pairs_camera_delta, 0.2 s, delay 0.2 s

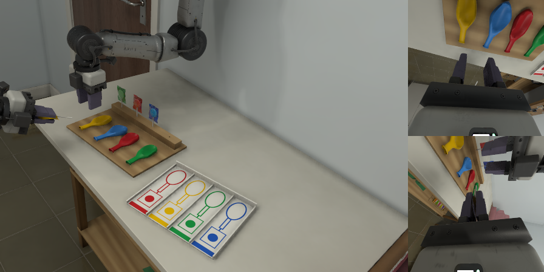R -408 -54 970, 72 6 69, 39 -86 -33, 6. L -328 -101 1059, -10 82 56, 77 42 -47, 36. Base. Camera 1470, 11 -82 -56

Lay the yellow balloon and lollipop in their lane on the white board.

R: position x=+0 y=+0 z=+0 rotation rx=+0.6 ry=+1.2 rz=-0.8 grip=-5 | L: position x=-33 y=+26 z=+50 rotation rx=-0.8 ry=+4.8 rz=+3.2
